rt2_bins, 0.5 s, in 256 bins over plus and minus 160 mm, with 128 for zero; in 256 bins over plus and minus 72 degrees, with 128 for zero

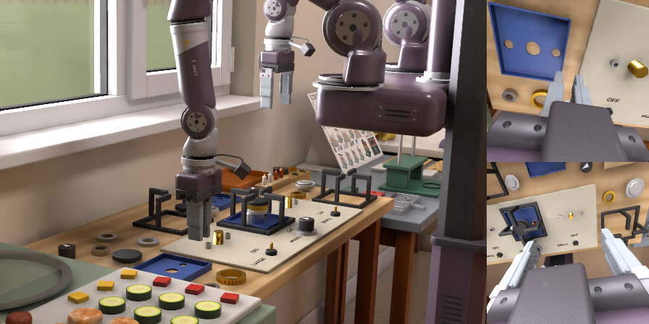R 377 -170 273, 0 0 -100, 0 -100 0, 94. L 312 294 67, -1 -1 -100, 0 -100 1, 17. Base. Camera -432 1540 514, 45 -87 -21, -88 -47 3

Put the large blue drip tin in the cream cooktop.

0 128 128 128 128 128 128 0 123 133 117 128 128 128 210 128 128 128
